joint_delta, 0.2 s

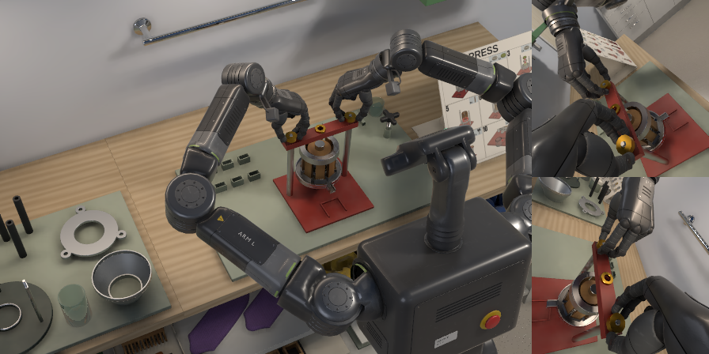R joints 108 38 -73 97 96 -75 6, 519 -77 228, 0 0 -100, 57 82 0, 25, tips 15 26 124, 24 66 126, 6 66 126, -10 40 66, -22 39 59. L joints 117 35 -89 81 128 -75 -42, 520 82 230, 0 0 -100, -1 100 0, 21, tips 17 -29 124, 25 -66 126, 5 -63 126, -10 -43 56, -22 -41 51. Torso joints 190. Base. Camera -571 635 1434, 61 -28 -74, -42 -91 -1

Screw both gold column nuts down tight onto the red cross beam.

R514503485529452499610482t500504500i500495500m500496499r500500500l500500500 L510514491530478530559501t500501499i499499499m500499499r500500500l500500500 B500500500
